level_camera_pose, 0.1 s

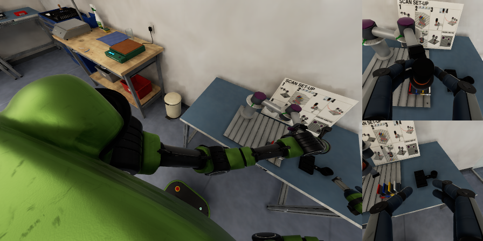R 700 576 58, 59 57 57, 70 0 -72, 39, tips 0 -29 145, 12 28 147, -12 28 147. L 633 558 285, 49 58 66, 80 1 -60, 33, tips 0 27 144, 12 -23 146, -12 -24 146. Base. Camera 1628, 0 83 56, 100 0 0
R675644264559557557570500428039t500500500i500500500m500500500 L658640321549558566580501440033t500500500i500500500m500500500 B500500500

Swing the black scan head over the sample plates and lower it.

R675644265 L659647322549557566580501440018t500475491i500519493m500520494
